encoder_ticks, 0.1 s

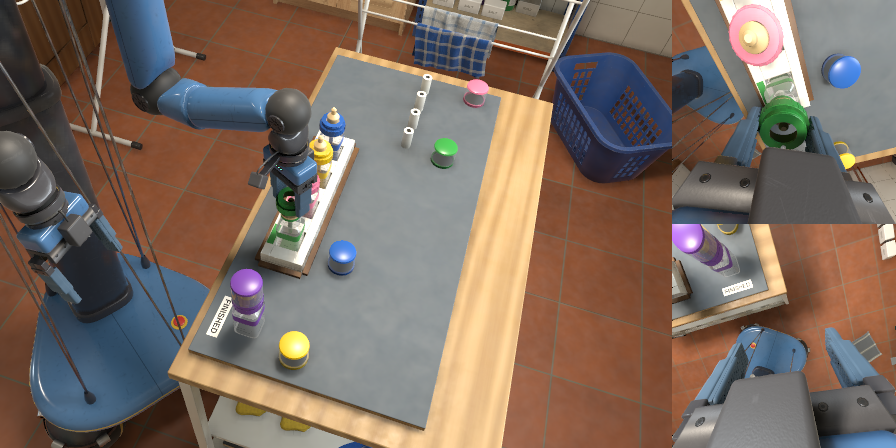R joints -29 -5 138 0 -114 0, 375 -55 1110, 28 16 -95, 48 -88 0, 94. L joints 20 -5 121 0 -114 76, 377 325 1016, 4 2 -100, 99 10 4, 55. Torso joints 831. Base. Camera 985 -129 1950, -44 42 -80, 62 79 7
1722,1994,3619,2049,747,2049,94,2276,1995,3429,2045,747,2910,55,831,0,0,2048

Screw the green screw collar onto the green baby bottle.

1722,1993,3621,2049,747,2049,94,2274,1998,3385,2043,762,2911,43,831,0,0,2048
